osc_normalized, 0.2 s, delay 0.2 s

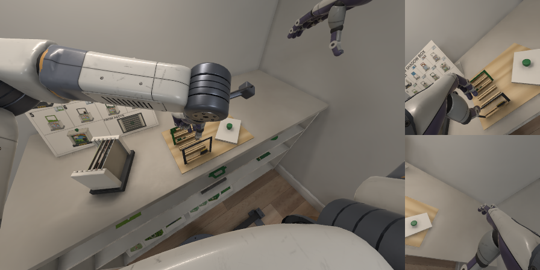R 479 -441 345, 0 0 -100, 100 0 0, 96, tips 15 -37 106, 21 130 107, 4 130 108, -12 131 104, -31 125 84. L 412 -75 159, 0 1 -100, -98 -19 0, 21, tips 15 -29 124, 24 -65 125, 6 -65 125, -10 -40 66, -22 -39 60. Base. Camera 125 -22 471, 64 -17 -75, -26 -96 0

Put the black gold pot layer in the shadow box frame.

[0.000, 0.000, 0.000, 0.000, 0.000, 0.000, -1.00, 0.000, 0.000, 0.000, 0.000, 0.000, 0.000, 0.000, 0.000, 0.000, 0.000, 0.000, 0.000, 0.000, 0.000, 0.000, 0.000, 0.000, 0.000, 0.000, 0.000, 0.000, 0.57, 0.000, 0.000, 0.000, 0.000, 0.000, 0.000, 0.000, 0.000, 0.000, 0.000, 0.000, 0.000, 0.000, 0.000, 0.000, 0.000, 0.000, 0.000]
